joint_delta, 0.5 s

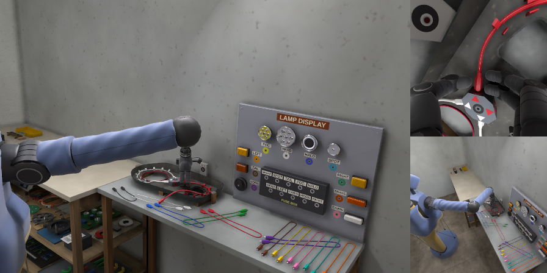R joints 28 105 -39 98 -62 6 -74, 551 -877 41, 27 -8 -96, -94 21 -28, 24, tips 0 -24 159, 15 22 160, -15 23 160. Torso joints 594. Base. Camera -1272 -596 832, 94 -19 -28, -19 -98 4

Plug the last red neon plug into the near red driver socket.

R493516533522460495508499t500500500i500501500m500500500 B500500500
